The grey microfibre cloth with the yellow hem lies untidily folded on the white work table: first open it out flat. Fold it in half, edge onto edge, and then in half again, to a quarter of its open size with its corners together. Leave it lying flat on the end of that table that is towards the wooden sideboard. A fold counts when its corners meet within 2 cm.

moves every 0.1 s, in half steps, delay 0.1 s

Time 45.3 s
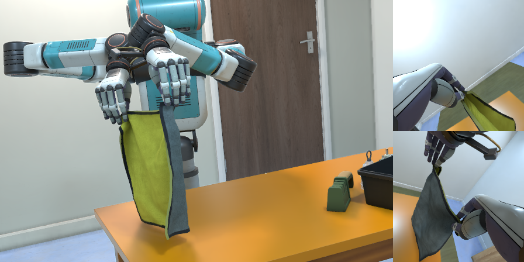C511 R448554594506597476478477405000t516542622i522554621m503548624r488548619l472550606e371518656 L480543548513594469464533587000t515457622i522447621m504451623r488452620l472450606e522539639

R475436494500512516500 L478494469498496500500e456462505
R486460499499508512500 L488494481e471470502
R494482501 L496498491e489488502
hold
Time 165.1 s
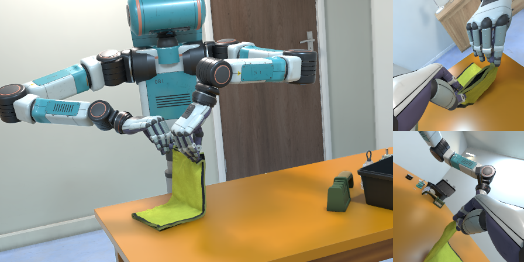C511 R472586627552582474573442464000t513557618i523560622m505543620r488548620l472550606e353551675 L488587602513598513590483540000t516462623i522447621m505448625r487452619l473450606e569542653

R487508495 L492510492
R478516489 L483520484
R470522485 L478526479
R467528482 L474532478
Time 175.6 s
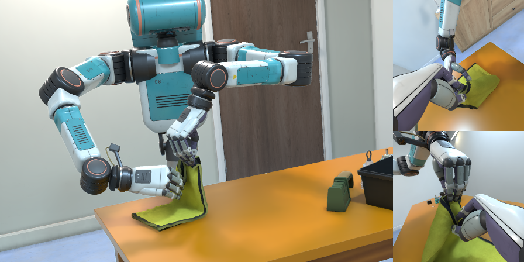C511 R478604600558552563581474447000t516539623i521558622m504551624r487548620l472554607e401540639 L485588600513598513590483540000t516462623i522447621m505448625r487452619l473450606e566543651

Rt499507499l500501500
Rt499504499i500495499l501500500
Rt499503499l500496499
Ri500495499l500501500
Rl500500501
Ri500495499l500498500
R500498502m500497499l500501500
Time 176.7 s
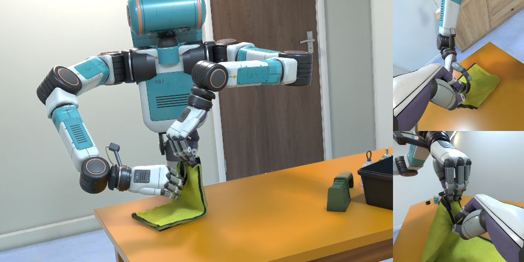C511 R477604601560552561579475444000t516539623i522554621m504550624r487548620l472551607e399539639 L485588600513598513590483539000t516462623i522447621m505448625r487452619l473450606e566543651

R484488515502532511500 L500498502500506500500
R482488515499534512500 L500498502500506500500
R482488515499536512500i499489496 L502498502500506500500
R482488515502536511500t502521490 L502498502500506500500
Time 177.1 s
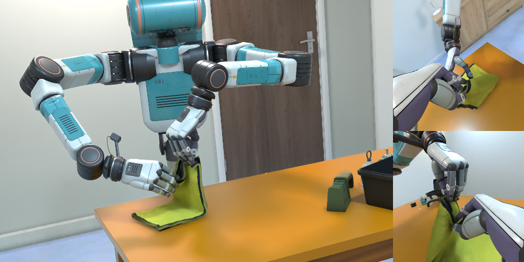C511 R474602603568556546566481427000t515540623i521554621m504549624r487548620l472550606e385531645 L485588600514598513592483535000t516462623i522447621m505448625r487452619l473450606e565543650

R482490515502534511500 L500498502500506500500
R485490513501534513500 L500498502500506500500
R486490515501536513500 L502498502500508500500
R486490517501534513500 L500496502500508500500
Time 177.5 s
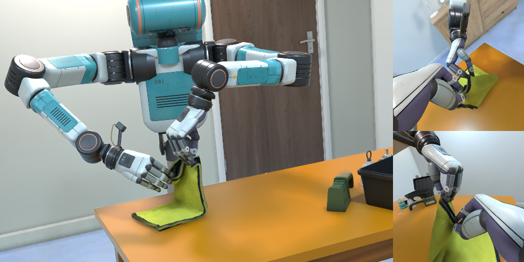C511 R471600605573561530547486413000t515541623i521554621m504550624r487548620l472550606e371530654 L486588600514598512593483531000t516462623i522447621m505448625r487452619l473450606e565543650

R486490517503534513500 L500498502500506500500
R487488513503534513500 L502498502500506500500
R493486513506534511500e484544527 L502498502500506500500
R500484516510534512500 L500496500500506500500
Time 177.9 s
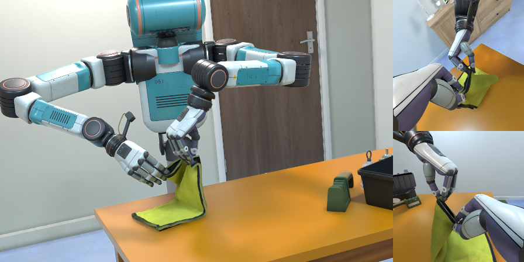C511 R468598608572569510521492403000t515541623i521555621m504550624r487548620l472550606e359547666 L486588600515598512595483525000t516462623i522447621m505448625r487452619l473450606e564543650

R506484518512534513500 L500498500500508500500
R508484520513532513500 L502498502500508500500
R508484520515532514500 L502498502500508500500
R508484520513532513500 L502498502500506500500
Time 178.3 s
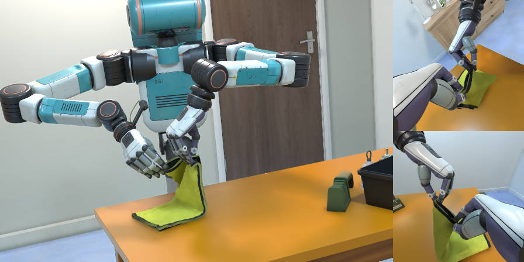C511 R469595612566575498496502400000t515541623i521555621m504550624r487548620l472550606e361550665 L486588600516598511596483520000t517462623i522447621m505448625r487452619l473450606e564543650

R510486521513530515500 L500498502500506500500
R510484521515530516500 L502498502500508500500
R510484521515532514500e550472452 L502498502500508500500
R508484520513532513500e555468453 L500498502500506500500
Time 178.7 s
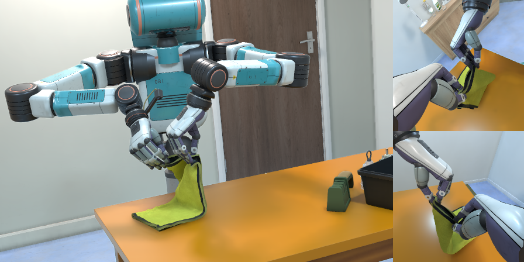C511 R470592616556582492471511405000t515541623i521555621m504550624r487548620l472550606e369549657 L486587601516598510597482515000t517462623i522447621m505448625r487452619l473450606e563543649

R508484518513530515500 L500498502500506500500
R508486518513528513500 L502496502500506500500
R507490514510522510500 L502498500500506500500
R504492509507516508500
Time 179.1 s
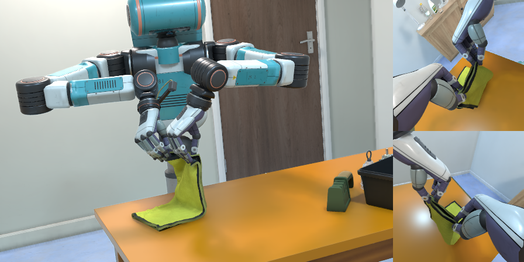C511 R472589620546588489449516416000t515541623i521555621m504550624r487548620l472550606e381543648 L486587601517598509598483510000t517462623i522447621m505448625r487452619l473450606e563543649

R501496506 L498498502500502500500
R499498504502502500500 L500498502
R500498502
hold
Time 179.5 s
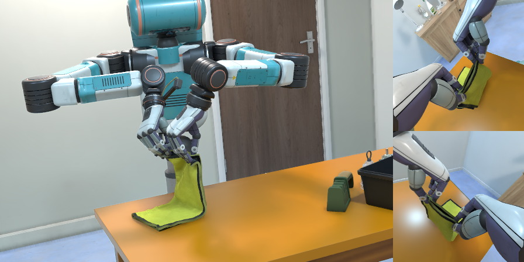C511 R472588621542590488442517420000t515541623i521555621m504550624r487548620l472550606e385542645 L486587601517598509598483508000t517462623i522447621m505448625r487452619l473450606e562544649

hold
R496504499 L497504497
R491512494 L491512494
R482520488 L484522488
